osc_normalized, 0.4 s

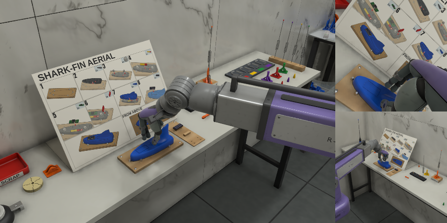R 700 178 59, 0 0 -100, 100 -8 0, 23, tips 15 28 123, 24 66 123, 6 66 124, -9 31 78, -18 32 68. Base. Camera 161 682 629, 57 -62 -54, -73 -68 0

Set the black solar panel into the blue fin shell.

[-0.002, 0.000, 0.007, 0.000, 0.000, 0.000, 0.50, 0.001, -0.027, 0.004, -0.003, 0.043, 0.003, -0.004, -0.033, -0.020, 0.000, 0.000, 0.000, -0.001, 0.004, 0.007, 0.000, 0.000, 0.000]
